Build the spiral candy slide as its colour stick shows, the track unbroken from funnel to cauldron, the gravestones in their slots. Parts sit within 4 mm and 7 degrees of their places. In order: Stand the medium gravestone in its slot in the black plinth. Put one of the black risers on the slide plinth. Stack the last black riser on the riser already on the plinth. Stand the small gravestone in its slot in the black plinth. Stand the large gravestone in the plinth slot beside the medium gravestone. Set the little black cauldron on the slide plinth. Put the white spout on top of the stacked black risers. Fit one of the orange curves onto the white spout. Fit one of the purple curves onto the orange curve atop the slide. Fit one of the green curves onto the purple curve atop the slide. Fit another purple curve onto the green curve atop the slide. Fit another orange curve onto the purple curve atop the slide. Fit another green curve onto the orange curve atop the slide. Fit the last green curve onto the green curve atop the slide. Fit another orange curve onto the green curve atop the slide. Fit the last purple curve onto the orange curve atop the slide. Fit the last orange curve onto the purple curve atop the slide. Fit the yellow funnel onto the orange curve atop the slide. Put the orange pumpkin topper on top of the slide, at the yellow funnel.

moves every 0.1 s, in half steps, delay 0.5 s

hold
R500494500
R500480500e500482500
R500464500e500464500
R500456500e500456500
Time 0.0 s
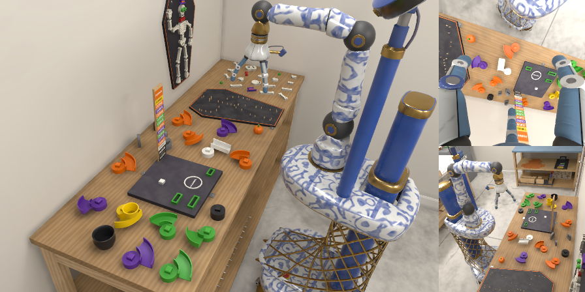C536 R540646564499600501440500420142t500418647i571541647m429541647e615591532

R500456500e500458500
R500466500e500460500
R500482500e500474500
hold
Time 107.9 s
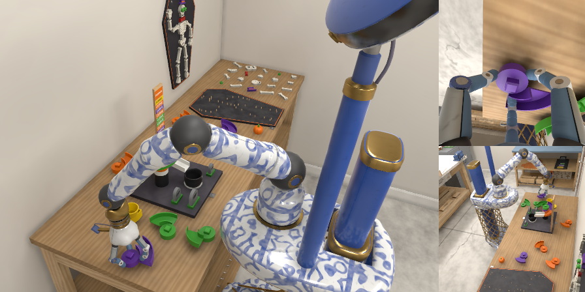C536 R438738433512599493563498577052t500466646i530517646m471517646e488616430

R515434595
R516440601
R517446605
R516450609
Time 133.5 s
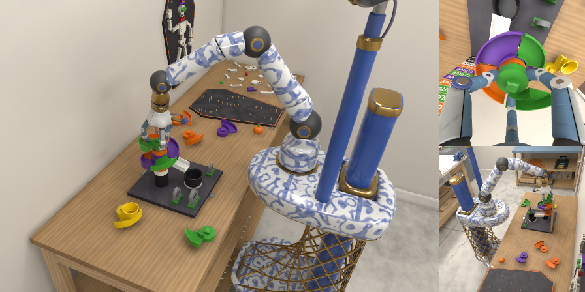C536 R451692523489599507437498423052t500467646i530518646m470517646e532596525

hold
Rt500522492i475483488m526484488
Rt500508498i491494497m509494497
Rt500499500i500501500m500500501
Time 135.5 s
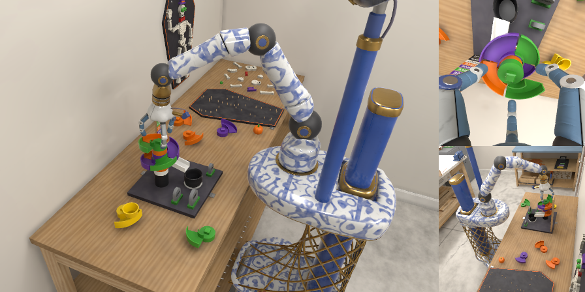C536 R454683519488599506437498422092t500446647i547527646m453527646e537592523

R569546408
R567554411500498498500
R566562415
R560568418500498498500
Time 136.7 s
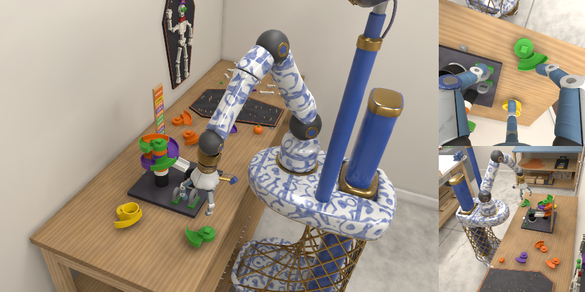C536 R494715464490599507440500420092t500446647i547527646m453527646e539592498

R500510500
hold
hold
R500500498t500503500i497498500m502498500
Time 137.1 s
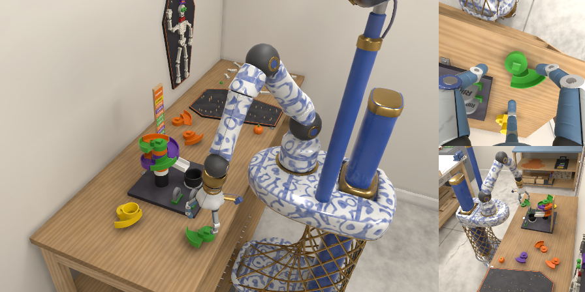C536 R497728461490599507440500420092t500446647i547527646m453527646e533598491

R502502498498500500500t500505500i495497500m504497500
R501510496498498500500t500505500m504497500
R501520494498498500500t500505500i496498500m505498500
R499530494t500507500i491495500m509495500
R499538496t500502500i499499500m502499500
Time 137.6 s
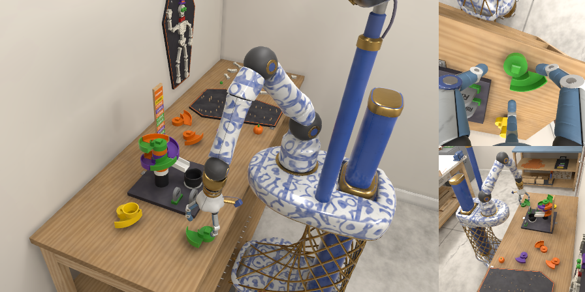C536 R497729460490599507440500420092t500446647i546527646m453527646e533599490

R502540498
R500536500
R500528500
R500520500
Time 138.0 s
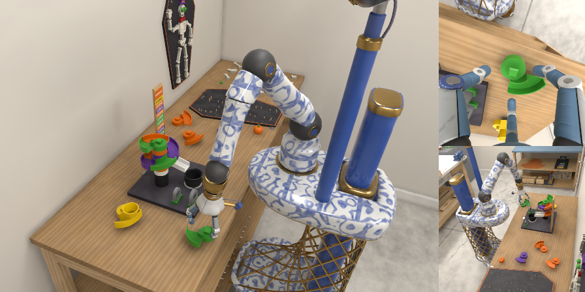C536 R497733459490599506441499419077t500453647i540523646m460523647e531601488

R500510500
hold
hold
Rt500503500i497499500m502499500
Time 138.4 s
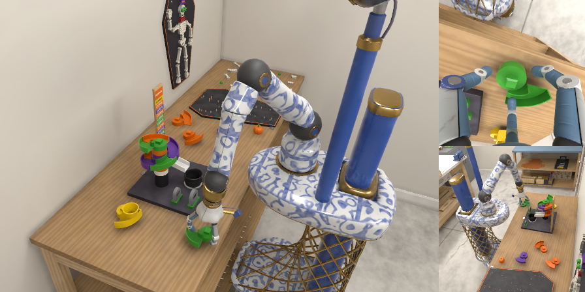C536 R497741459490599506441499419077t500453647i541523646m460523646e527606483

R500500502t500505500i496498500m504497500
Rt500505500i496498500
Rt500505500i496498500m504498500
Rt500505500i496498500m504498500
Rt500505500i496498500m504498500
Rt500505500i496498500m504498500
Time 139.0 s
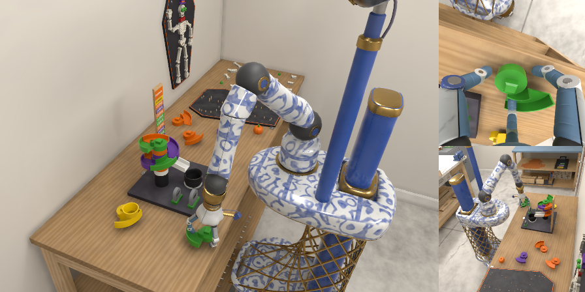C536 R497743459490599506441499419075t500455647i540523646m460523646e527607482

Rt500505500i496498500m504498500
Rt500505500i496498500m504498500
Rt500499500i496498500m504498500
Rt500505499i494496499m506496499
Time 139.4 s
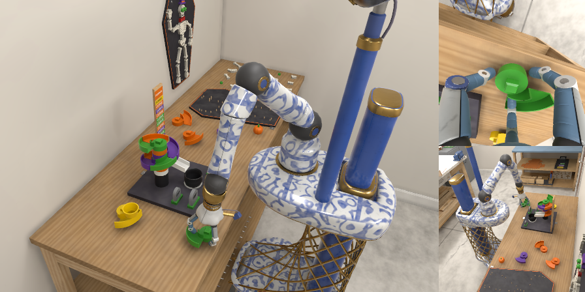C536 R497743459490599506441499419064t500461647i535520646m465520647e527607482

Rt500517495i481489493m520489493
R500498500t500527489i470482485m531482485
R500488500t500529487i466480481m534480481
R498474502
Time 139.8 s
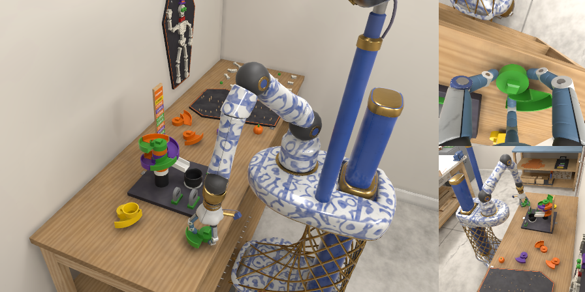C536 R497743459490599506441499419057t500464647i532518647m468518647e527607482

R492458512500494500500t500527488m533480482
R484444523500484500500
R471428542500472500500
R461418554500462500500
R455414563500456500500
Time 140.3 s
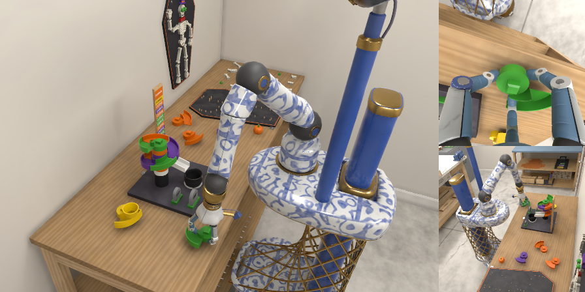C536 R497742459490599506441499419052t500468646i530518646m470518646e527606483

R453418565500454500500
R451420568500454498500
R449422568500452498500
R448424570500450500500
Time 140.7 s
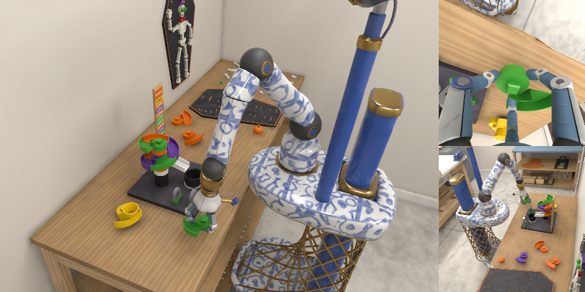C536 R492727466489599504455498411052t500468646i530518646m470518646e532597500

R450426570500450500500
R447430569500452500500
R446432571500450500500
R446434573500448500500
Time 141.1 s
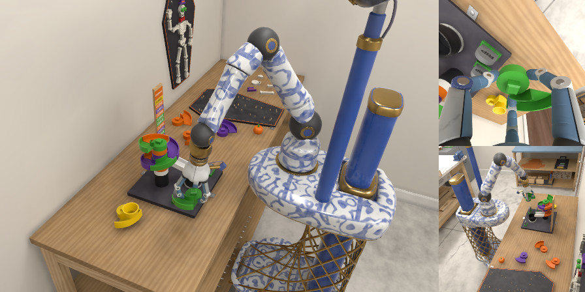C536 R483711479488599500483498401052t500468646i530518646m470518646e537592514

R447438575500448500500
R445446575502448500500
R444456571502450500500
R452474560500458500500
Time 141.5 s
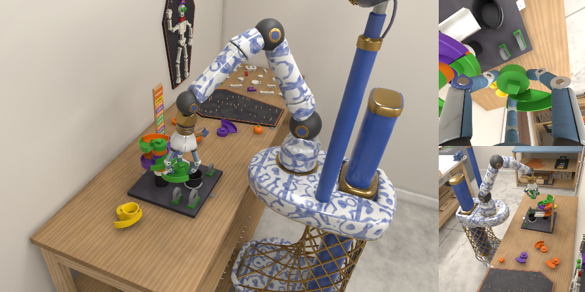C536 R470692496489599495525498403052t500468646i530518646m470518646e542590530

R466494547500468500500
R479508528500480502500
R488516512500490502500
R497518505
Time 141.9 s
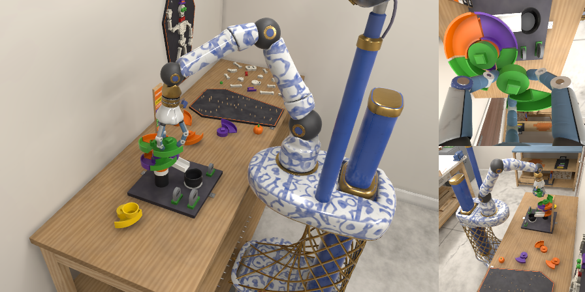C536 R460680511491599492557499418052t500468646i530518646m470518646e540594538

R500516500
R500510500
hold
hold
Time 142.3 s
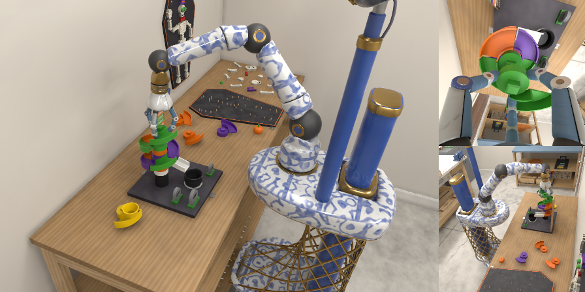C536 R452678522493599490576499435052t500468646i530518646m470518646e534601545

hold
R500502500498500498500
R498506502496500499500
R497510505496500499500
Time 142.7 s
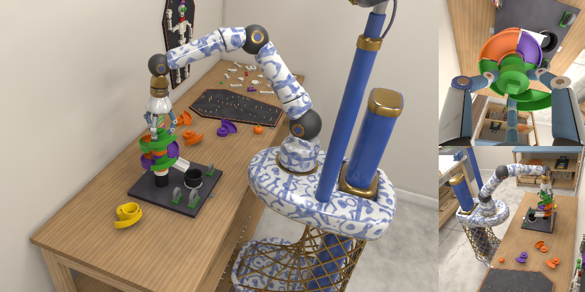C536 R452681522493599490577499436052t500468646i530518646m470518646e534601545

R498510502496500499500
R498512502
R500514502
R500514500
R500514500
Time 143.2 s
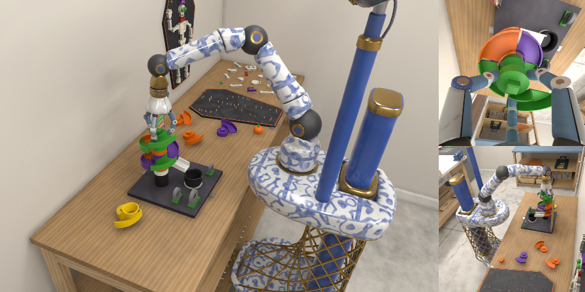C536 R452682522494599488577497436052t500468646i530518646m470518646e533602546

R500514500t500526489i467478482m532479482
R500512500
R500508500
R502504500
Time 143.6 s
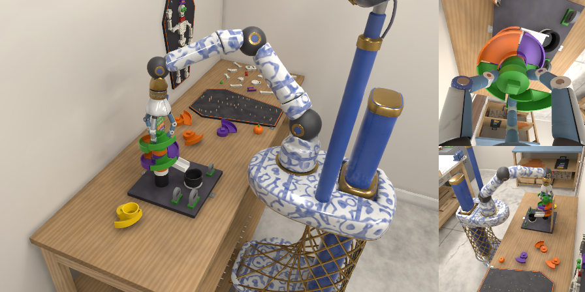C536 R451685523494599487577496436052t500468646i530518646m470518646e532604547

hold
hold
hold
R500500500t500514495i482488493m517488493
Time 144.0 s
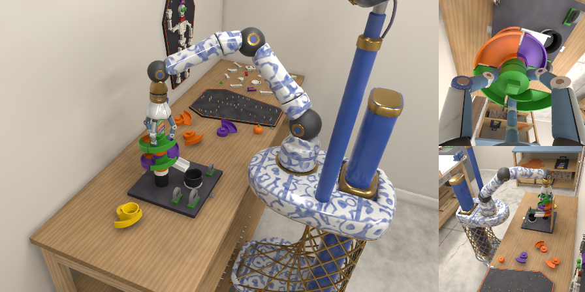C536 R451688523494599487577496436052t500468646i530518646m470518646e531604547

Rt500499500i499500500m501500500
R502498500i501500500m499501500
Rt500499500i501501500m499501500
R500500500t500499500i501501500m499501500
Rt500498500i502501500m498501500
Rt500490500i507504500m493504500
R500496500t500485500i512506500m488506500
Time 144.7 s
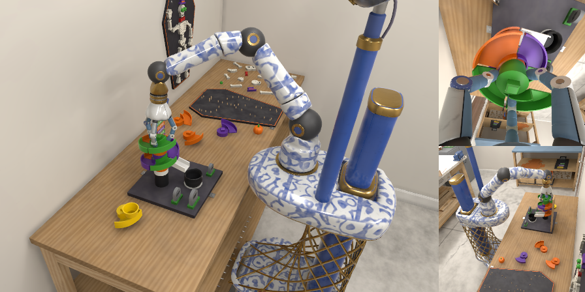C536 R451688523494599487577496436055t500466646i532518646m469518646e532604547

R500486500t500487500
R500472500t500492500
R505458503500504500500
R514452510500512498500i501501500
R531456525499530496500
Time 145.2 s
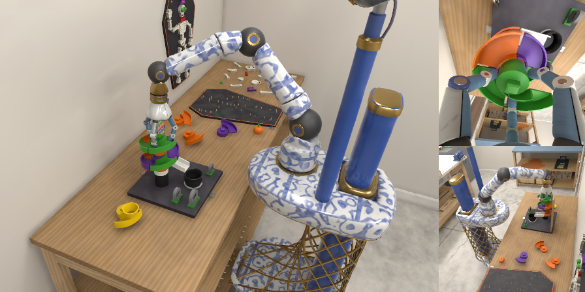C536 R451688523494599487577496436067t500459646i536521646m464521646e532604547

R545466536499548496500
R553480545497558494500
R552490552497562494500
R549500556497566494500
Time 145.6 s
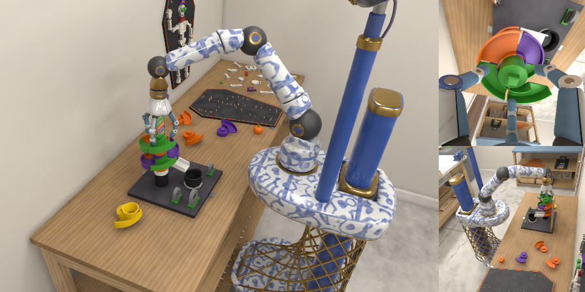C536 R452681523494599487575496434087t500448646i545525646m456525646e535601546

R547504555497566494500
R545508555497566494500
R540512554497566494500
R538514554497566494500
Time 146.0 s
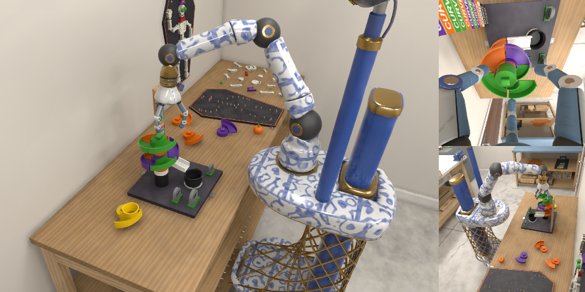C536 R461675530492599488551493414087t500448646i545526646m456525646e544594545

R535516557497566494500
R530518555497566494500
R528520556495566497500
R527520558495566497500
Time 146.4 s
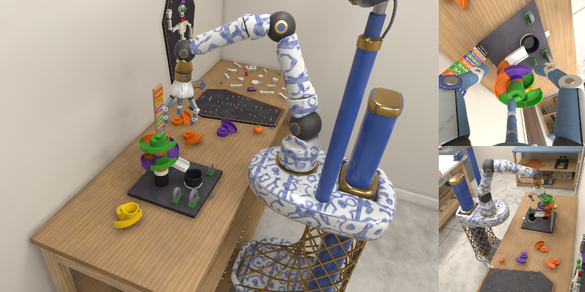C536 R472676544490599490496489401087t500448646i545526646m456525646e556587541

R525520557495566497500
R521522557496566499500e505504515
R521524557496564499500
R517524560494566499500
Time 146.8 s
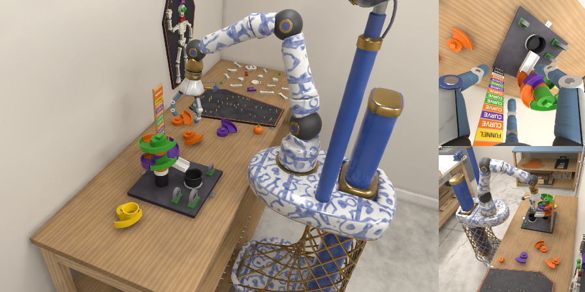C536 R480680556488599492447487416087t500448646i545526646m456525646e559586540

R513524559494566499500
R511526559494566499500
R511526559494566499500
R507526560494566499500
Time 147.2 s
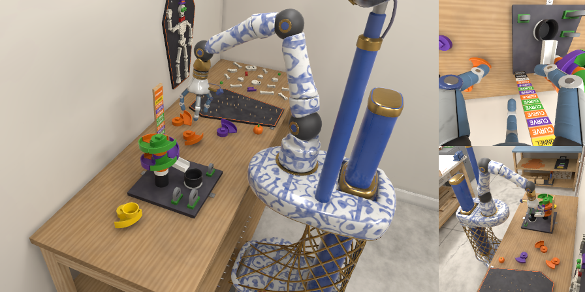C536 R485685569486599494413485454087t500448646i545526646m456525646e560587543

R504526558494566499500
R501526561492566501500
R499528561492566501500
R497530562492566501500
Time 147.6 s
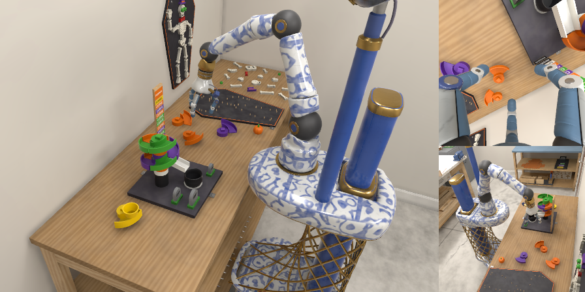C536 R488690581485599496401484497087t500448646i545526646m456525646e558589546

R495530562492566501500
R491528561492566503500
R489528561492564503500
R487530563491564504500
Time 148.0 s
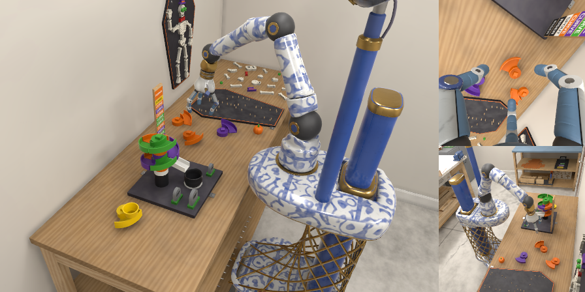C536 R489696594483599498413486547087t500448646i545526646m456525646e555593552

R485532562491564504500
R481532562491564504500
R479532563491566504500
R475534564491564504500
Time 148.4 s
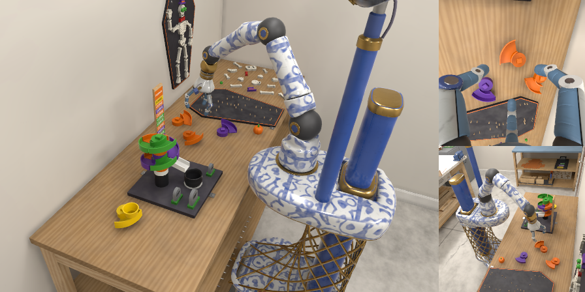C536 R488704610481598500452491587087t500448646i545526646m456525646e547601560

R471534562491564506500
R469534565491564506500
R467536563489562506500
R464536559489558506500
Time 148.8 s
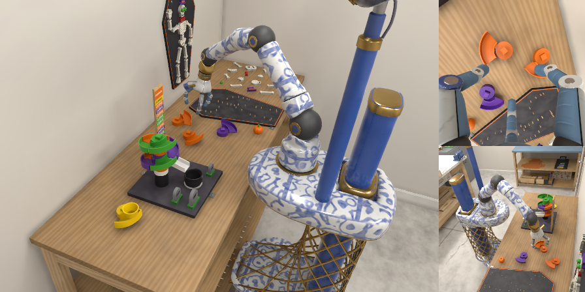C536 R484711624479598502501498600087t500448646i545526646m456525646e540612567

R465532553491552506500
R471526540495538505500
R480520526497524505500
R490514514498512502500
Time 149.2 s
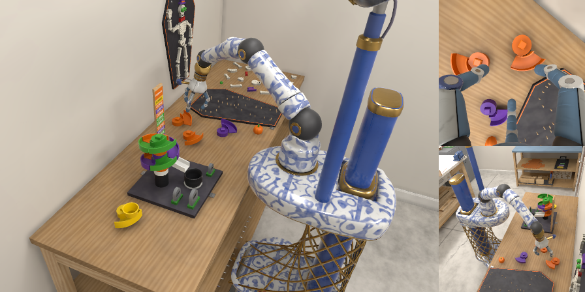C536 R479717636478597504542506590087t500448646i545526646m456525646e535624572

R497512505
hold
hold
hold
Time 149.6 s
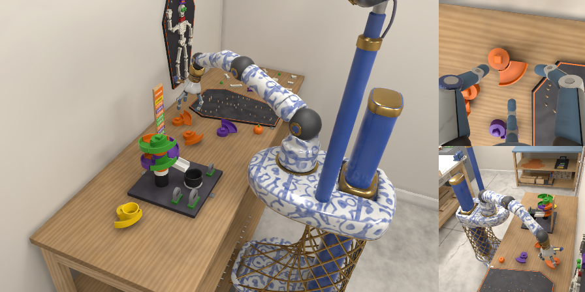C536 R472725648476597505573515567087t500448646i545526646m456525646e530644578

R505500503t500505500i496497500m505497500
R509502506502500500500
R512510508t500505500i496497500
R514518508502500502500t500501500i498499500
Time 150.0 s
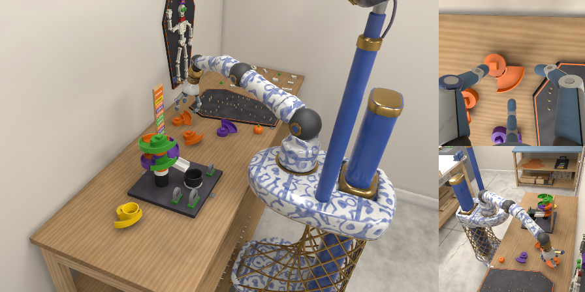C536 R470727649475597506576516563087t500448646i545526646m456525646e530649579

R509530506t500507499i491495499m509495499
R505536503t500502500i498499500m501499500
R502540502t500506499i493497499m506496499
R502536500t500499501i502502501m497502501
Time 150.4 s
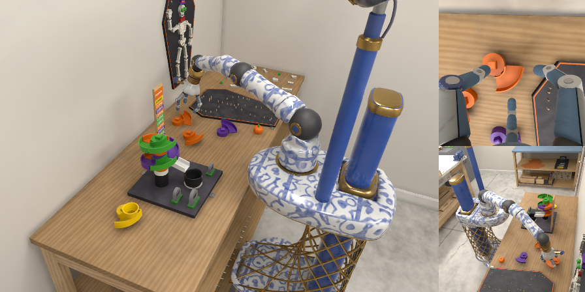C536 R471728650475597506576515563080t500452646i542524646m459524646e530649579

R500528500
R500520500
R500510500
hold
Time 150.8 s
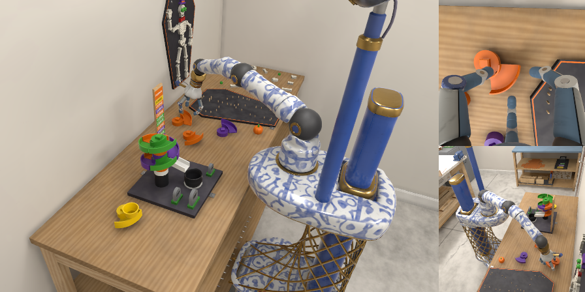C536 R473735651475596507576515563069t500456646i537521646m464521646e531652581

hold
R497498496t500503500i497498500m503498500
R495498495t500506500i495497500m505497500
R495500495
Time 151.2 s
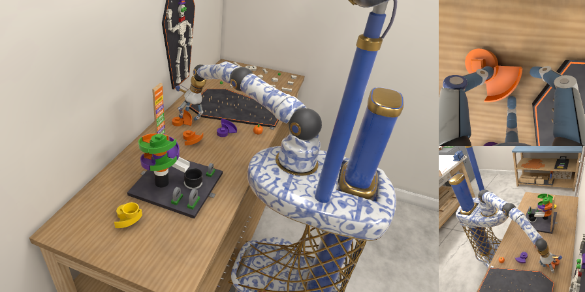C536 R474740651475596507576515563072t500456647i538522647m462522647e531655581

R495500495t500506500i495497500m505497500
Rt500506500i495497500m505497500
R498500498t500506500i495497500m505497500
Rt500506500i495497500m505497500
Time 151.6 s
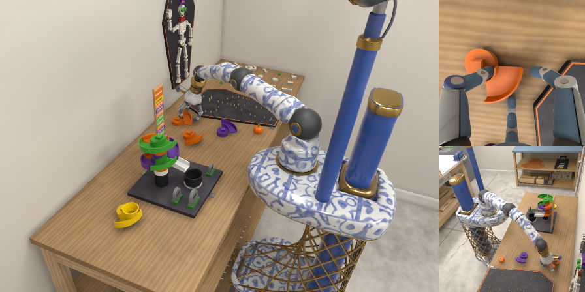C536 R473740651475596507576515563067t500458647i536521647m464521647e530655581

Rt500506499i495497499m501499499
Rt500502499i495497499
Rt500512496i487492495m514491495
R500498500t500522492i475485488m528484488
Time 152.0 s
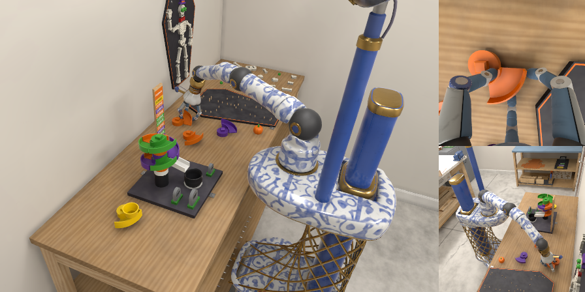C536 R472740650474596507576515563054t500465647i530518647m469518647e530655580

R500488500t500531486i467480479m536479479
R500476498i471481481m532479480
R504458487t500531486i475481484m528478482
R509446474500500498500t500530487i477480486m524477484
R517432448m524476484
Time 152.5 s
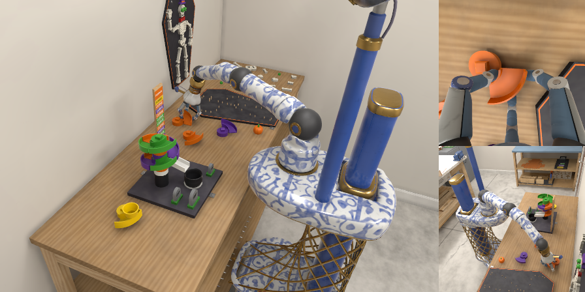C536 R472740650474596507576516563046t500467647i524516646m473517646e530655580

R525424424
R528420408i478479485m523476484
R525426402
R520430397498502498500
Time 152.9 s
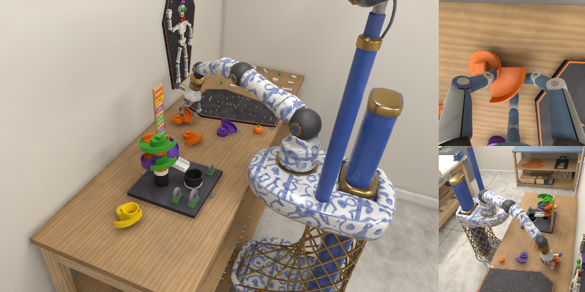C536 R473732647475597507576515563042t500467647i520515644m478518645e530644578

R515432394t500531486i479479485m523475483
R511434392
R509436391498502498500i479479486m522475484
R505440391
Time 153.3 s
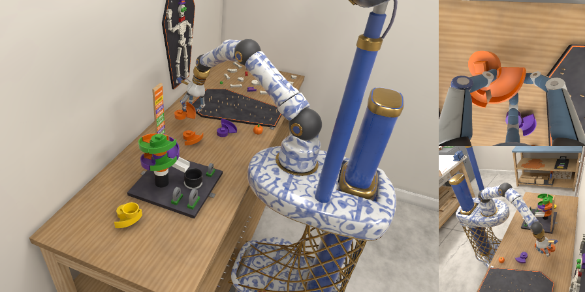C536 R478716629475596508576515563042t500466647i520515645m478517645e533615564

R498442391i480479486m522474484
R494442389
R490444388498502498500i481479487m521474485
R484446387
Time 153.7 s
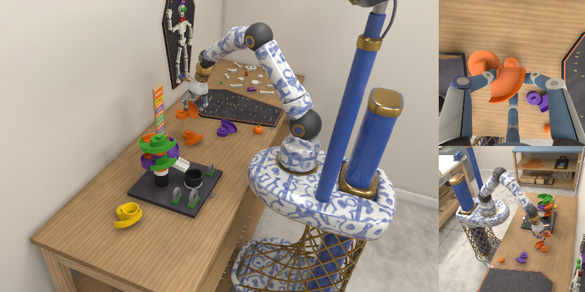C536 R481701605475596508577515562042t500466647i520515645m478516645e540597546

R480448388i482479487
R476450391
R472452389498502498500i483479488m520474485
R465458388
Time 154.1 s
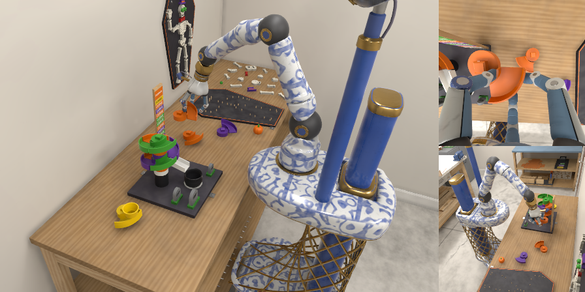C536 R479689580475596508578515561042t500466647i520514645m477516645e549587530

R460464391
R460474406500500500500i484479488
R464486423
R475496452t500533485i485478489m519474485
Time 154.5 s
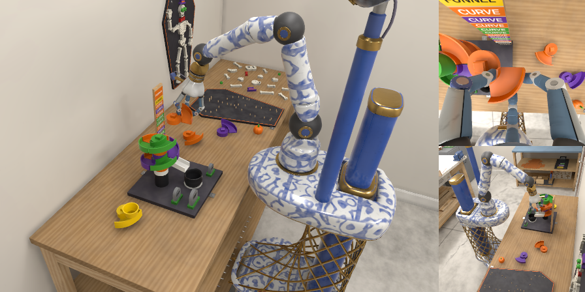C536 R474678556475597508578515560042t500465647i520514645m477515645e557583520

R488506478
R497510492
R500510498i486479489m518473485
R500506500
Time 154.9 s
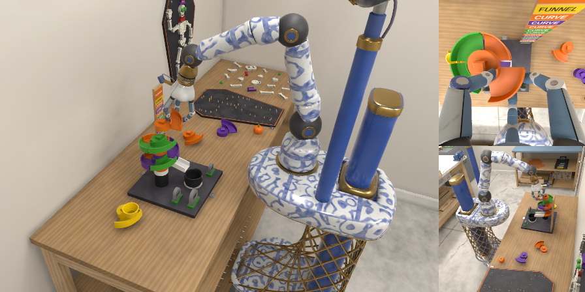C536 R465672534476597508579515560042t500465647i520514645m477515645e556583515

hold
R500500500500502500500i487478489m517473486
hold
hold
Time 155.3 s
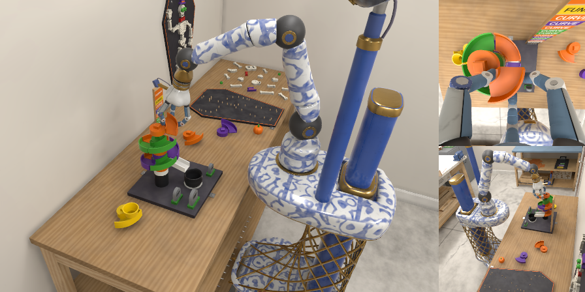C536 R464674531476597508579515560042t500465647i521513645m477515645e554583514

hold
R502502502496502501500i488478490m517474487
R505506503494504501500
R505508505494504501500
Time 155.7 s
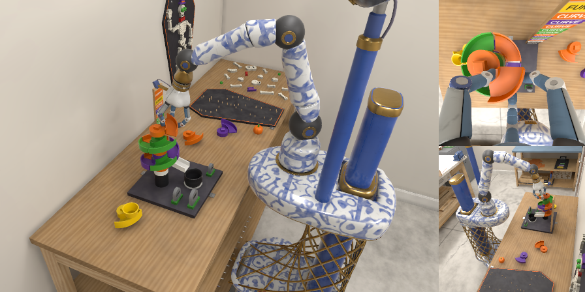C536 R464674531476597508579515559042t500464647i521513645m477514645e554584514

R505508503494504501500
R504510501
R502512500
R500514500
R500516500
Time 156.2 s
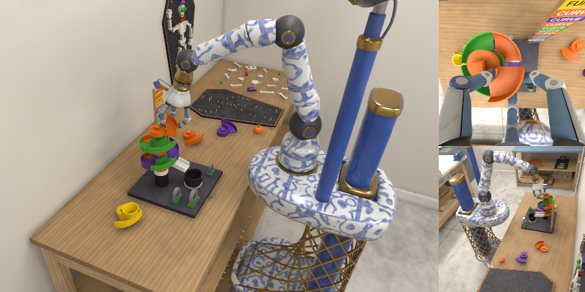C536 R464675532476597506580516558042t500464647i521512645m477514645e554584514

R500514500
R500510500
R500506500
R500504500
